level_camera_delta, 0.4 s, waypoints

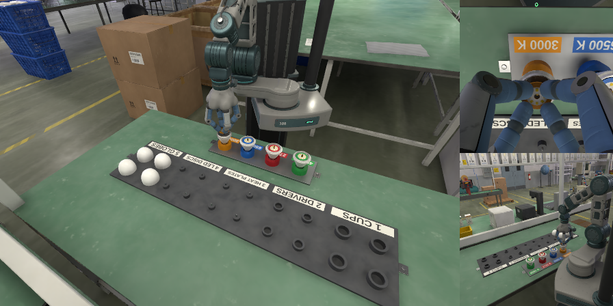R -39 481 702, 0 100 0, 29 0 -96, 20, tips 0 -18 155, 19 0 156, 0 20 155, -19 0 156. Base. Camera 575, -2 66 75, 100 3 0

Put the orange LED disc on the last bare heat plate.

R501505500500500500486t500505497i489500495m500490495r511500495 B500500500
